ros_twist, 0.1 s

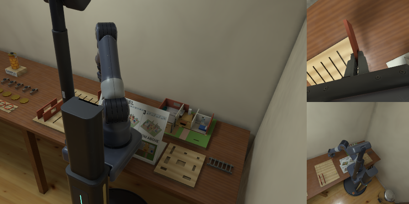R 463 306 150, 20 -4 -98, -22 -98 0, 5. Base. Camera -732 -497 1062, 76 30 -57, 42 -90 8

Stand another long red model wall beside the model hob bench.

twist: {linear: {x: 0.082, y: -0.233, z: -0.009}, angular: {x: 0.04, y: 0.01, z: -0.51}}
gripper: {position: 0.000}
cmd_vel: {linear: {x: 0.000, y: 0.000}, angular: {z: 0.00}}
